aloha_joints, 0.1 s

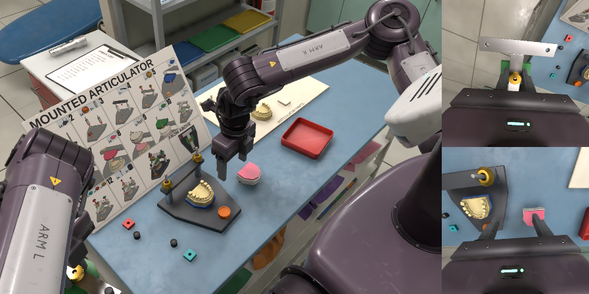R joints 117 17 -115 97 -70 24 154, 481 -52 84, 0 0 -100, 24 -97 0, 73. L joints 0 131 9 119 -74 39 154, 378 371 195, 0 0 -100, 44 -90 0, 26. Torso joints 694. Base. Camera 7 354 791, 55 -43 -72, -60 -80 1
[0.002, 2.283, 0.150, 2.081, -1.288, 0.674, 2.693, 0.23, 2.048, 0.300, -2.012, 1.684, -1.230, 0.414, 2.682, 0.66, 0.694, 0.000, 0.000, 0.000]

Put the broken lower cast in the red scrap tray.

[0.004, 2.285, 0.152, 2.081, -1.289, 0.677, 2.693, 0.00, 2.043, 0.164, -1.985, 1.578, -1.235, 0.459, 2.713, 0.66, 0.694, 0.000, 0.000, 0.000]
